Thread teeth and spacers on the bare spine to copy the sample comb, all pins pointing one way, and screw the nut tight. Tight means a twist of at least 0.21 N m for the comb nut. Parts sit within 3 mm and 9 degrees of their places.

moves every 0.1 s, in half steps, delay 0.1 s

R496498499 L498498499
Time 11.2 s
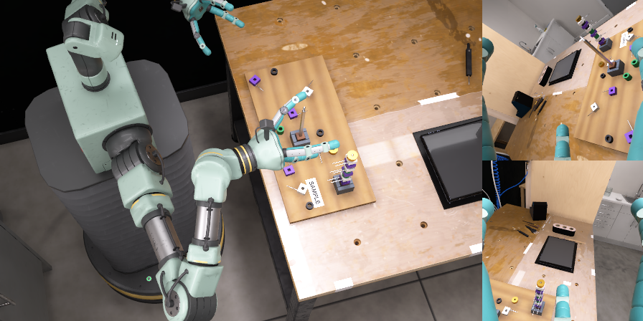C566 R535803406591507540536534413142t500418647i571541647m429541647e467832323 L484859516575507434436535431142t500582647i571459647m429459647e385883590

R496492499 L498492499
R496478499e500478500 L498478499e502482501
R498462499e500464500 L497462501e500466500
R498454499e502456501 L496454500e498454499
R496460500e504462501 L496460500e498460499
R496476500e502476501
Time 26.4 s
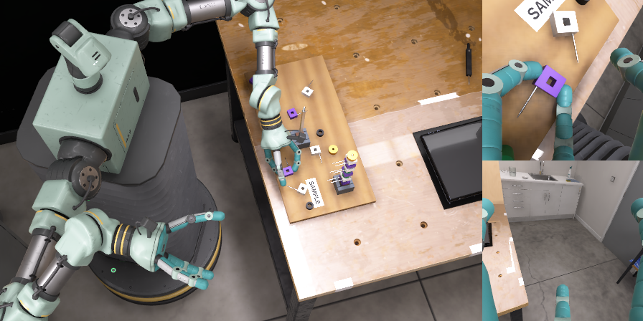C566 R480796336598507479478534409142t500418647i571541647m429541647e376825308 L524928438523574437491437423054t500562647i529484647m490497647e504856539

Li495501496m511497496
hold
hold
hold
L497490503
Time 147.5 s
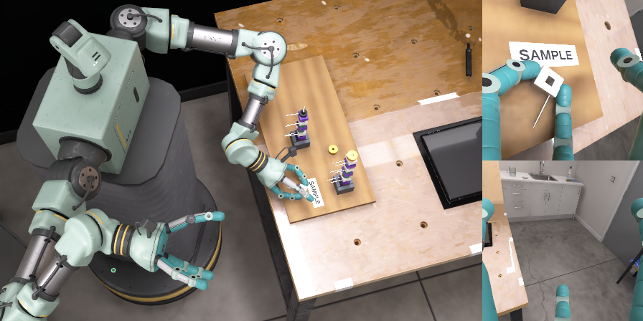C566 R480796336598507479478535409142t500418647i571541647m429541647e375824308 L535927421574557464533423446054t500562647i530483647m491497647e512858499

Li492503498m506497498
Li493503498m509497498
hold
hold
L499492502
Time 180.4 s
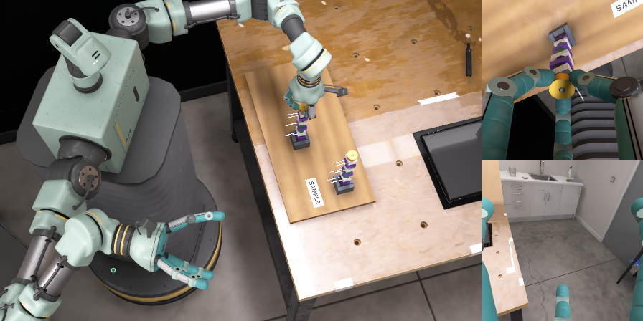C566 R480796336598507479478535409142t500418647i571541647m429541647e376825308 L537879464500600500518500402020t500517646i515491646m482491646e510841526

L497496503500650500500
L499496504498610499500
L499498502498564499500
hold
hold
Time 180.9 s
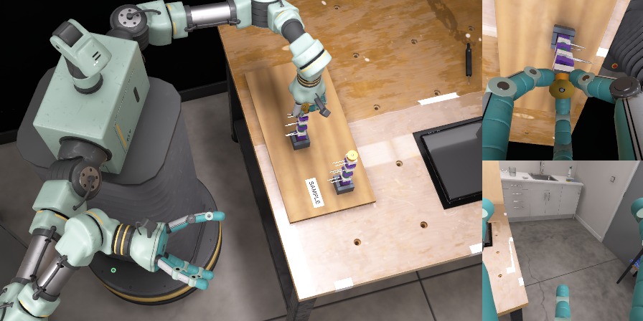C566 R480796336598507479478534409142t500418647i571541647m429541647e376825308 L537879464500600500443500418020t500517646i515491646m482490646e511847524

hold
hold
L497496503500498500500t499489495i486507493m517508491
L497496503500494500500t500496499i495502498m506503498
L499496504500482500500t500501500i501500500m499500500
L499496504500462500500t500502500i502499500m498499500
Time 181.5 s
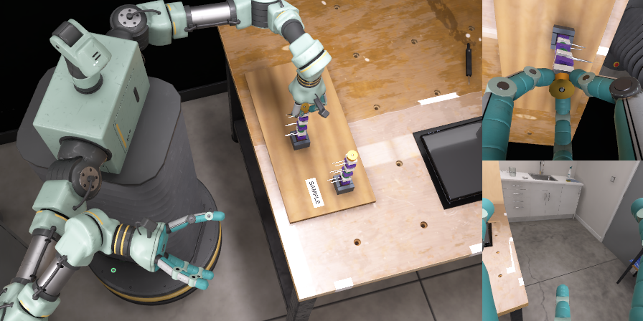C566 R480796336598507479478535409142t500418647i571541647m429541647e376825308 L537879464500600500442500419021t500517646i516491646m482490646e511847524

L499498504500424500500t500503500i502498500m497499500
L499498504500388500500t500504500i503498500m497498500
L497496501500360500500t500507500i505496500m495497500e500460511
Re500498500 L497496501500348500500i504497500m497498500
L499496504500342500500i503498500m499499500
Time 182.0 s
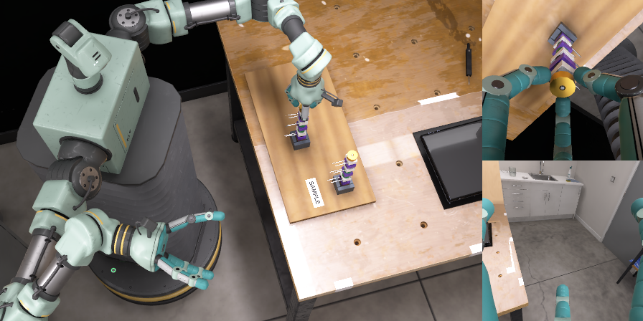C566 R480796336598507479478534409142t500418647i571541647m429541647e376825308 L537879464500600500500500400033t500524646i521488646m477487647e511842526

L499496504500342500500
L499498504501340498500
L497498503500340500500
L499496504500340500500
L499496504498340499500
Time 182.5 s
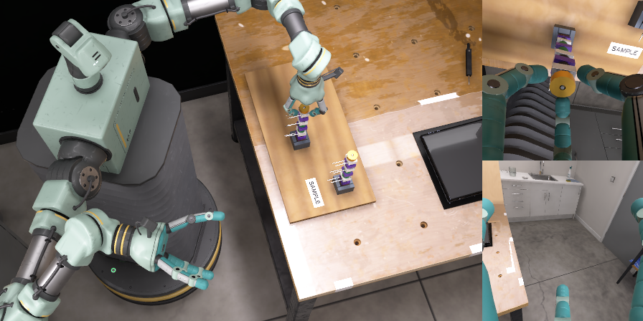C566 R480796336598507479478534409142t500418647i571541647m429541647e376825308 L537879464500600500588500452037t500526646i523487646m477487647e510831528

L499498502500340500500
L499498502500340500500
L499496502500340500500
L499496504500340500500
L499496504500340500500
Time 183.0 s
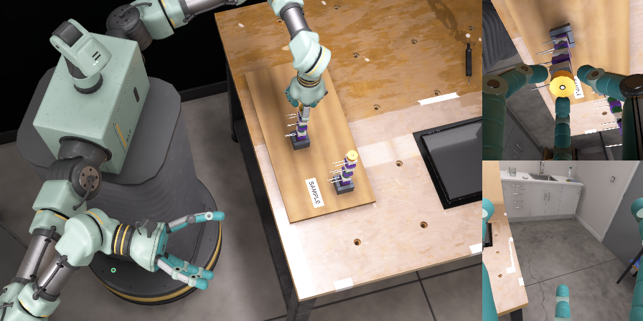C566 R480796336598507479478535409142t500418647i571541647m429541647e376825308 L537879464500600500584500555037t500526646i523487646m477487647e508821528

L497498503500342500500
L497496503500342500500
L499496502500340500500
L499496502500340500500
L499498502500340500500
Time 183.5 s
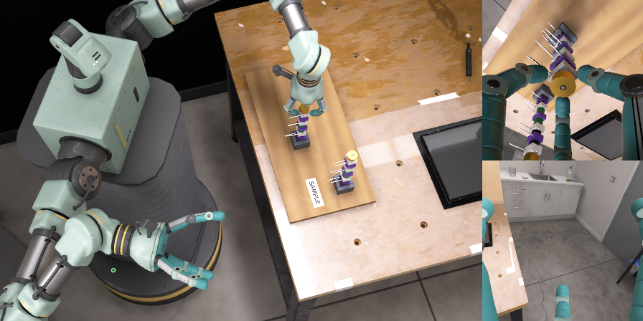C566 R480796336598507479478534409142t500418647i571541647m429541647e376825308 L537879464500600500492500600037t500526646i523487646m477487647e506811527

L499498504500340500500
L499498504500340500500
L499496504500340500500
L497496503500340500500
L499496504500342500500e486460474
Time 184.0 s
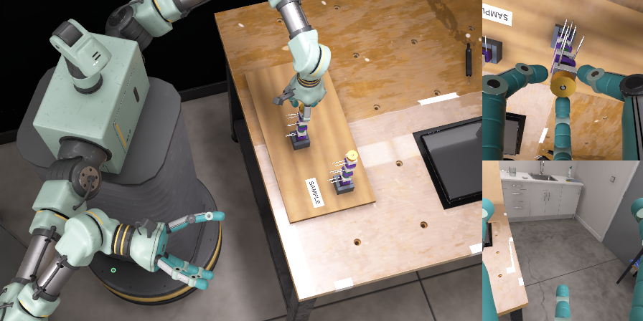C566 R480796336598507479478534409142t500418647i571541647m429541647e376825308 L537879464500600500409500540037t500526646i523487646m477487647e503801523

L499496504500350500500e492474482
L499498504500388500500
L499498504499434497500
hold
hold
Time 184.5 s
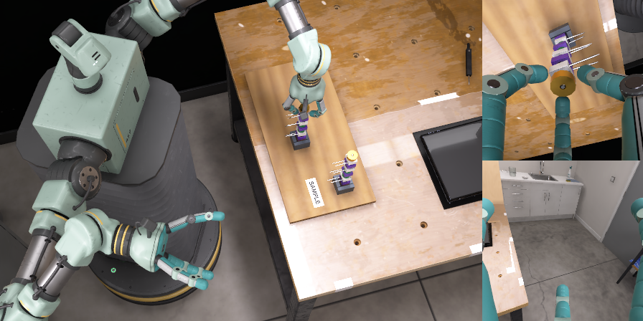C566 R480796336598507479478534409142t500418647i571541647m429541647e376825308 L537879464500600500407500463037t500526646i523487646m477487647e501795520

L497498501500498500500
hold
hold
Lt500497500i498502500m503502500e506514502
L499498504500504500500t500490500i492505500m505503500
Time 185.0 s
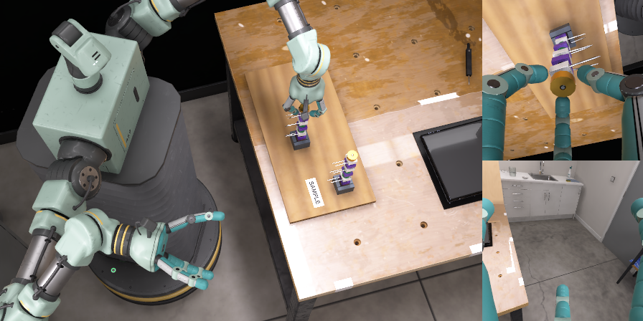C566 R480796336598507479478535409142t500418647i571541647m429541647e376825308 L537879464500600500408500461037t500526646i523487646m477487647e501794519

L499498504500508500500t500495500e508524512
L499498504500516500500t500495500i496502500m505503500e510528512
L497498503500532500500t500499500i500500499m505503500e516542519
L499500504500554500500t500496499i495503498m505503498
L499500504500588500500t500488494i485509492m514508492
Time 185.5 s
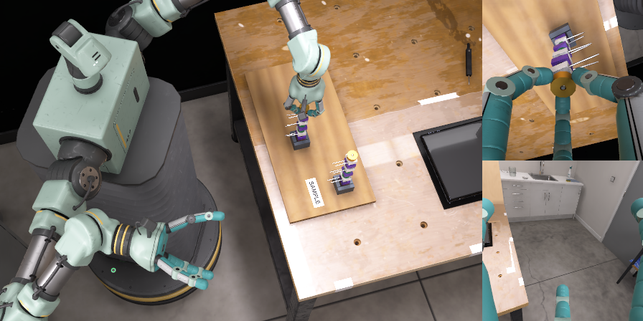C566 R480796336598507479478535409142t500418647i571541647m429541647e376825308 L537879464500600500404500471024t500520647i518490647m482490647e502798522

L499500504500620500500t500484492i479513488m518510489
L499498504500642500500t500486493i482511490m518508490
L499498504500650500500
L499498504500654500500t500485493i482511489m520509489
L499498504500656500500t500483492i479513487m522510487
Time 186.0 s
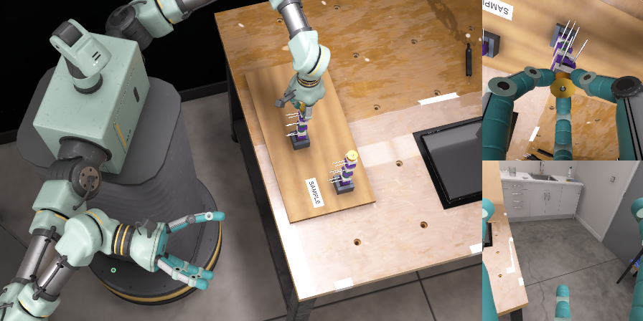C566 R480796336598507479478534409142t500418647i571541647m429541647e376825308 L537879464500600500414500551021t500518646i515491646m483491646e505808526

L499498502500656500500t500482490i478514485m524511485
L499498502500656500500t500482491i478514486
L499498502500656500500t500483491m523511486
L497498501500656500500
L497498503500654500500
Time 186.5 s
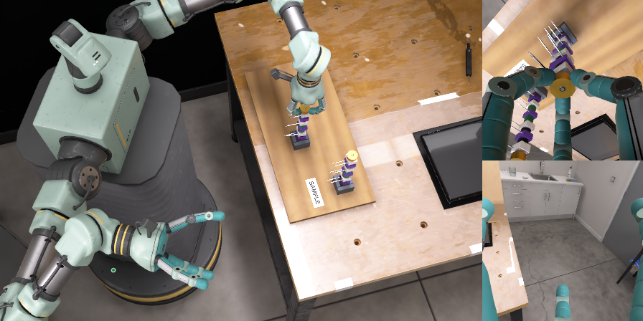C566 R480796336598507479478534409142t500418647i571541647m429541647e376825308 L537879464500600500501500600020t500517646i515492646m483491646e508818528

L497498503500652500500
L497498503500652500500
L499498504500654500500
L499498502500656500500
L499498502500656500500
